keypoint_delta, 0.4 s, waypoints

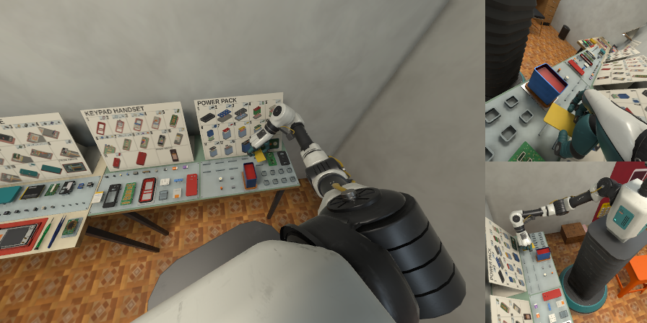R 77 625 481, 2 100 -3, -93 1 -37, 23, tips 17 20 106, 16 73 108, 6 44 67, -10 41 59, -22 41 53. Base. Head -29 54. Camera 1506, 0 82 57, 100 0 0

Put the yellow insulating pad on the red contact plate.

R474478439485499488511499506t500502499i501497499m500500500r500500500l500499500 B500500500 E501500
